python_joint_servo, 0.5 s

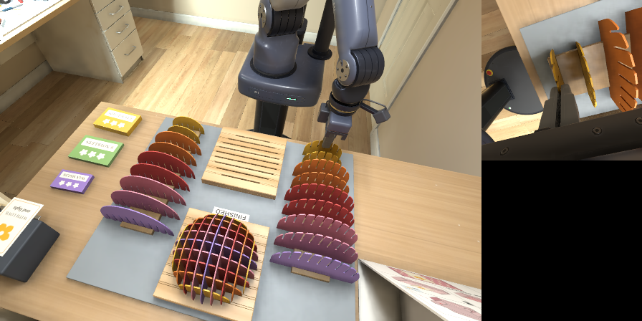R joints -32 33 104 0 43 -58, 381 203 930, 0 0 -100, 100 0 0, 2. Torso joints 542. Base. Camera 879 85 1441, -59 -14 -80, -25 97 2
arm.servo_j([-0.560, 0.573, 1.818, 0.004, 0.752, -1.015])
arm.gripper.move(0.002)
torso.move(0.542)
base.move(0.000, 0.000, 0.000)

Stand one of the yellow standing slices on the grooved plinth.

arm.servo_j([-0.558, 0.534, 1.813, 0.003, 0.796, -1.016])
arm.gripper.move(0.000)
